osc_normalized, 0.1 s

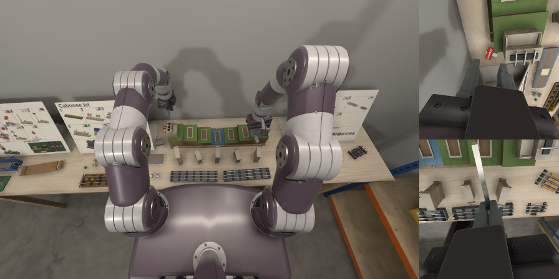R 422 -213 200, -3 -4 -100, 19 -98 3, 6. L 570 218 177, 1 6 -100, -97 24 1, 33. Base. Head 0 60. Camera 10 0 859, 49 0 -87, 0 -100 0

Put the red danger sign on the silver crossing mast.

[0.000, 0.000, 0.000, 0.000, 0.000, 0.000, 1.00, 0.019, 0.001, -0.062, 0.007, 0.001, -0.044, 0.29, 0.000, 0.000, 0.000, 0.000, 0.000]
